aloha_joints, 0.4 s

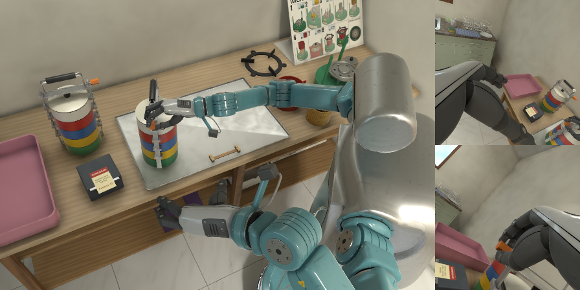R joints 70 23 -56 96 8 -48 53, 682 -32 284, 66 28 -69, 66 22 72, 12, tips 15 34 123, 22 60 125, 4 61 122. L joints 31 112 23 113 113 -61 92, 436 317 545, 44 -72 -54, -82 -57 10, 96, tips 15 12 123, 21 -106 124, 4 -106 125. Torso joints 274. Base. Camera 311 666 1137, 15 -62 -77, -96 -28 4
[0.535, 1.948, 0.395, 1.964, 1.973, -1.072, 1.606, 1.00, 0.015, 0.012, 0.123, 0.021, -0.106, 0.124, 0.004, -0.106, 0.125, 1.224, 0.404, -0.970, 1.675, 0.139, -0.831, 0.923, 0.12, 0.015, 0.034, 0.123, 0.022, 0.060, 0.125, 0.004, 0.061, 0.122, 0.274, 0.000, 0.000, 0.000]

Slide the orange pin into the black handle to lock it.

[0.536, 1.947, 0.395, 1.964, 1.973, -1.072, 1.607, 1.00, 0.015, 0.012, 0.123, 0.021, -0.106, 0.124, 0.004, -0.106, 0.125, 1.221, 0.421, -0.964, 1.674, 0.148, -0.812, 0.917, 0.00, 0.015, 0.042, 0.121, 0.022, 0.057, 0.124, 0.005, 0.058, 0.121, 0.274, 0.000, 0.000, 0.000]
